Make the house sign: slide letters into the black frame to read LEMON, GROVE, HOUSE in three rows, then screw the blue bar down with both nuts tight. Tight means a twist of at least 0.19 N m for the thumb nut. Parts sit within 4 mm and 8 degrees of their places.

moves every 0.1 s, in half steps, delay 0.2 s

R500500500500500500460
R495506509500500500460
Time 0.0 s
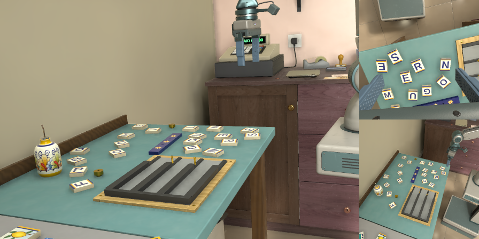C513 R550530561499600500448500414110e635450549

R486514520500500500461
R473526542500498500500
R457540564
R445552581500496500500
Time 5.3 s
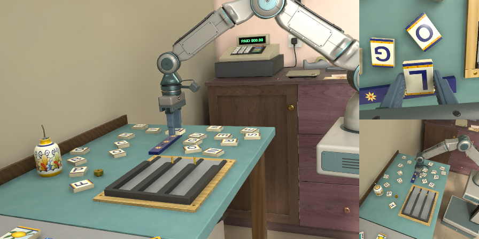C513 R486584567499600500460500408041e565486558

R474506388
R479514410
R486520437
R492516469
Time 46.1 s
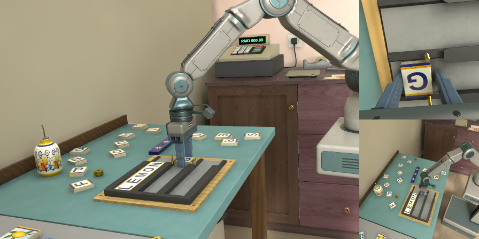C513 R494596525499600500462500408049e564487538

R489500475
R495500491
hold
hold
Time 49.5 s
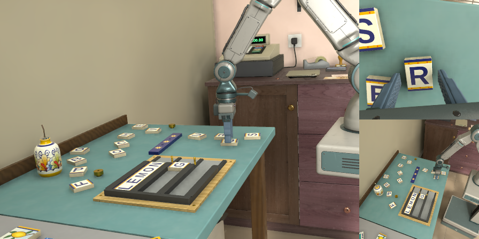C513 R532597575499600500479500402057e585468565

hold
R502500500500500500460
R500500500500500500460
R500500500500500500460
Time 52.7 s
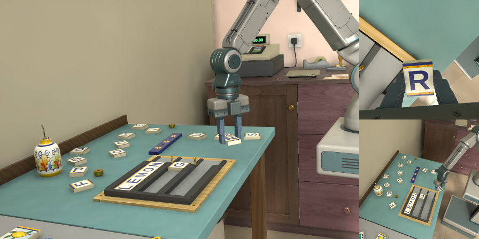C513 R529583525499600500585501552041e586467561

R495516440500418500500
R497522458500444500500
R498516480498470500500
hold
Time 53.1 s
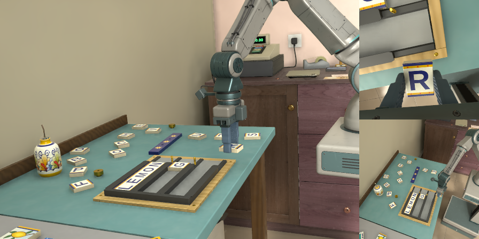C513 R528586513500600499543501590041e579472561

R500500500
hold
hold
B504500500
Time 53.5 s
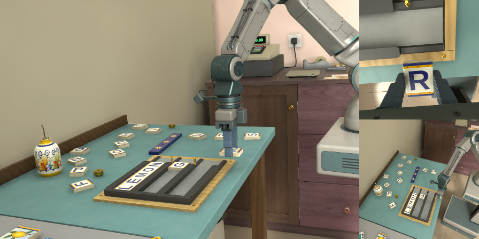C513 R527586512499600499539501592041e578473561

B515500500
B532500500
R496500502500500500500 B547500500
B557500499
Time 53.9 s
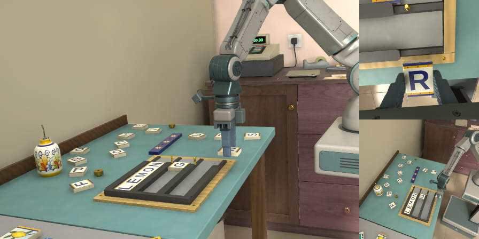C513 R523586514499600499539501592041e573473564

B559500499
B554500499
B543500499
B528500500
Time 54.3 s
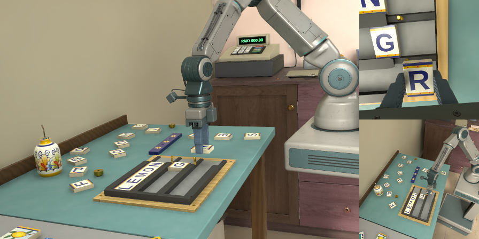C513 R503586527499600499539501592041e554473575

hold
hold
hold
hold
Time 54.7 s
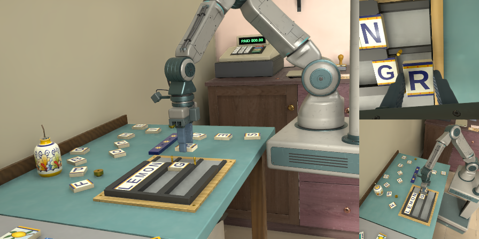C513 R497586530499600499539501592041e548473579

R498502502
hold
hold
hold
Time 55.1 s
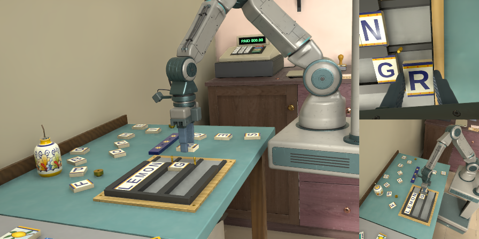C513 R498586530499600499539501592041e548473579

R496500502
R495504505
R495526505
R498548502
R500552500
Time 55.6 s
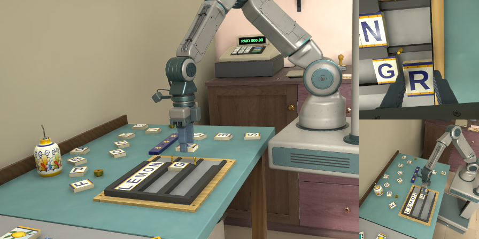C513 R497587531499600499539501592041e547474579

R500536498
R499520494
R494508487500500500510
R486502471500500500507
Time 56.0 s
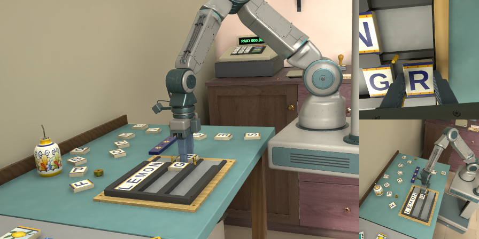C513 R497596530499600499539501592041e542478578

R481502458
R477500444
R474500439
R480498454
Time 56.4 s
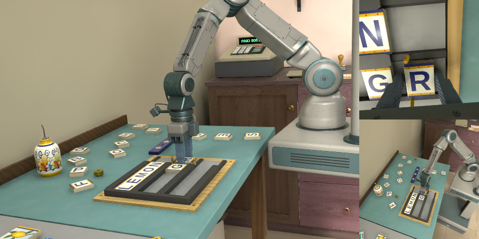C513 R494596524499600499539501592048e539481574

R489500473
hold
R498498498
hold
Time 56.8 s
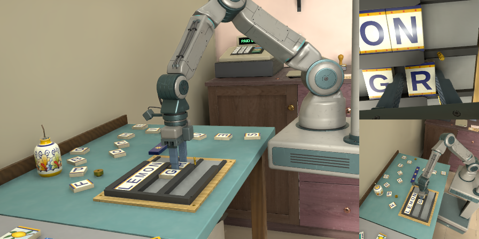C513 R491596516500600499539501592048e537483570

hold
hold
R502480502
R499460506
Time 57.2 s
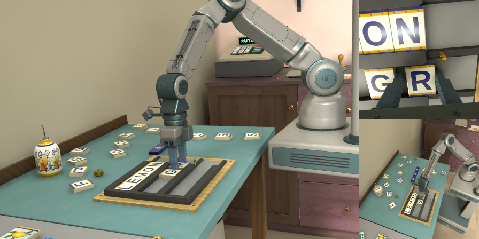C513 R491596516499600499539501592048e537483570

R483444522500506500500
R461446541500514500512
R441462560500522500500
R430480569500526500500
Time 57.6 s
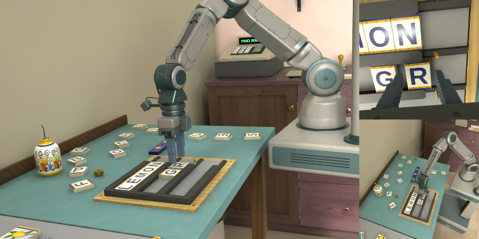C513 R487587520499600499543501590052e540480573

R426494573500528500500
R424498574500528500500
R424498574500528500500
R425500576500526500500
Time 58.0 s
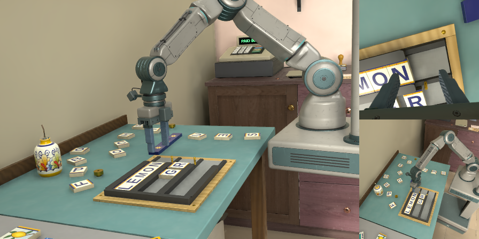C513 R473584534499600499559501581060e537483579

R424500574500526500500
R424500574500528500500
R426500573500528500500
R426504573500526502500
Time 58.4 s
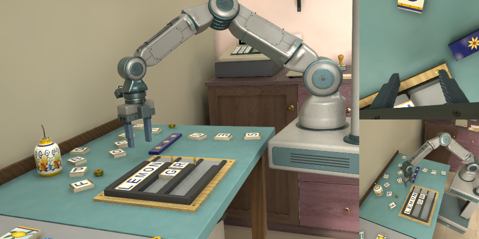C513 R457584549500600499573501568060e532491582

R426510571500526502500
R432516567500526500500
R448526551500520500500
R466530534502512502500
